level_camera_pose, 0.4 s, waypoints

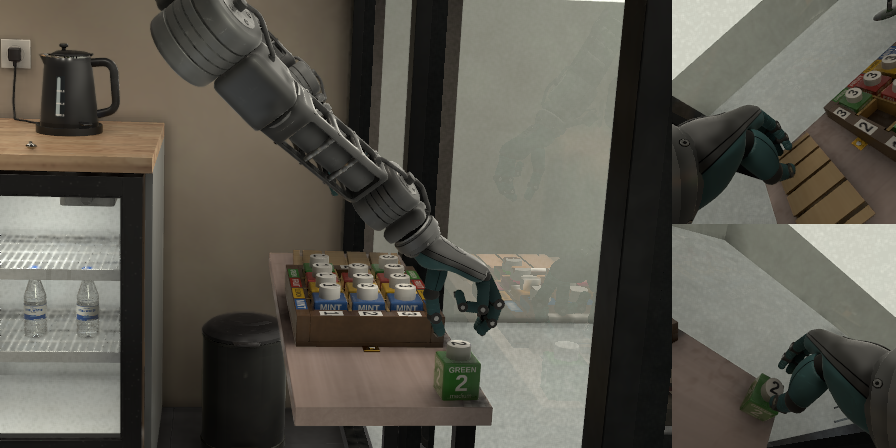R 194 480 1500, 8 100 1, 99 -8 12, 43, tips 15 18 125, 23 75 126, 7 76 125, -10 41 66. L 35 417 2132, 0 100 0, -100 0 9, 20, tips 15 -29 124, 24 -64 125, 6 -64 125, -10 -40 66. Base. Camera 582, 1 22 97, 100 -4 0
R549620625508600501599492512043t500500500i500500500m500500500r500500500 L509604783500600500400500509020t500500500i500500500m500500500r500500500 B500500500

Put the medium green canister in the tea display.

R549625625509600501599491512043
